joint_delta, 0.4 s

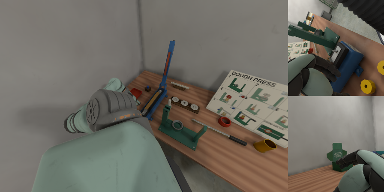R joints -17 41 7 119 58 -14 42, 428 -348 193, 65 60 -47, 76 -48 43, 81, tips 13 -10 103, 18 89 104, 3 90 105. L joints -43 29 48 110 121 -96 -72, 122 520 84, 24 17 -96, -57 82 0, 34, tips 12 -16 105, 18 -62 105, 4 -62 105. Torso joints 296. Base. Head 68 46. Camera 56 75 644, 20 64 -74, 93 -37 -7

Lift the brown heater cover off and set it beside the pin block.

R500501499498500502499500 L578576461538455530629499t500499500m500500500 B500500500 E500500
